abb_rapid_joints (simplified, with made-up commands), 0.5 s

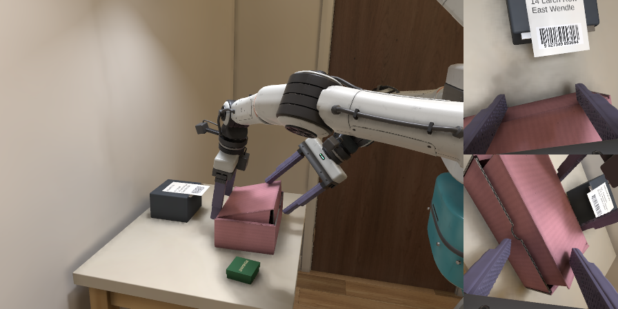R joints 81 53 -98 138 29 -76 30, 470 -146 910, 70 13 -70, 67 -46 59, 86. L joints 96 -11 -115 43 110 -61 60, 610 -93 882, 22 -18 -96, 14 -97 21, 100. Torso joints 340. Base. Camera 252 698 1258, 37 -89 -27, -92 -39 2
T_ROB_R: MoveAbsJ [80.7,52.6,-98.2,137.8,28.8,-75.7,29.5], v10, fine, tool0;
T_ROB_R: g_MoveTo 85.9;
T_ROB_L: MoveAbsJ [96.3,-10.8,-115.1,43.3,110.3,-61.1,60.5], v10, fine, tool0;
T_ROB_L: g_MoveTo 100.1;
Set_torso [340.0];
Set_base [0.0,0.0,0.0];

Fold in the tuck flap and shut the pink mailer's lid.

T_ROB_R: MoveAbsJ [76.7,52.4,-101.0,136.4,22.8,-73.8,31.3], v60, fine, tool0;
T_ROB_R: g_MoveTo 85.5;
T_ROB_L: MoveAbsJ [96.1,-10.9,-115.2,43.2,110.3,-60.9,60.5], v10, fine, tool0;
Set_torso [341.6];
